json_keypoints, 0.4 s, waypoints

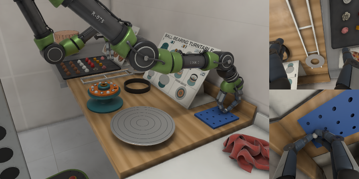R 728 -419 30, 0 0 -100, -86 50 0, 5, tips 0 -12 144, 12 11 146, -12 9 146. L 533 280 131, 0 -1 -100, 42 91 -1, 126, tips 0 86 139, 12 -85 140, -12 -85 140. Base. Camera -58 -837 522, 51 73 -45, 82 -57 0
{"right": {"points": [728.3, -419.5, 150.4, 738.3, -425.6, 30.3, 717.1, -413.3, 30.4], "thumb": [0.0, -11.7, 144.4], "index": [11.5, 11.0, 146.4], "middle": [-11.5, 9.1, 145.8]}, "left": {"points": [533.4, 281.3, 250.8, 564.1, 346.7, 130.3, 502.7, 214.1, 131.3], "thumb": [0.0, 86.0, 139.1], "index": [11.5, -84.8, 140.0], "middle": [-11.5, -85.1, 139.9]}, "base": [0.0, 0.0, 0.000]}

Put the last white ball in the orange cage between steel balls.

{"right": {"points": [685.0, -387.1, 183.3, 693.2, -392.2, 63.3, 676.1, -381.9, 63.4], "thumb": [0.0, -4.6, 141.5], "index": [11.5, 4.5, 143.9], "middle": [-11.5, 4.9, 143.7]}, "left": {"points": [533.3, 281.4, 250.8, 563.9, 346.7, 130.3, 502.6, 214.1, 131.3], "thumb": [0.0, 86.3, 139.0], "index": [11.5, -85.4, 140.1], "middle": [-11.5, -84.8, 140.6]}, "base": [0.1, 0.0, 0.000]}
